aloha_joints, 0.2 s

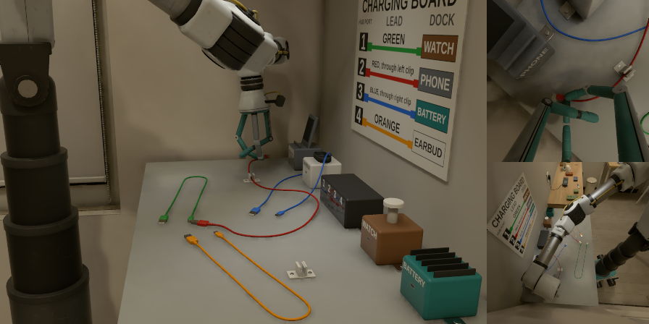R joints 56 1 -70 59 -137 88 55, 553 99 6, 9 -10 -99, -100 1 -9, 31, tips 0 53 154, 4 -2 172, -7 1 172. Torso joints 447. Base. Camera -8 -1017 362, 40 88 -27, 91 -41 0
[0.972, 0.015, -1.226, 1.030, -2.388, 1.538, 0.954, 0.18, 0.000, 0.053, 0.154, 0.004, -0.002, 0.172, -0.007, 0.001, 0.172, 0.447, 0.000, 0.000, 0.000]

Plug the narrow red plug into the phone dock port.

[0.973, 0.065, -1.305, 1.151, -2.374, 1.473, 0.710, 0.16, 0.000, 0.053, 0.155, -0.006, -0.002, 0.166, 0.002, -0.002, 0.168, 0.447, 0.000, 0.000, 0.000]
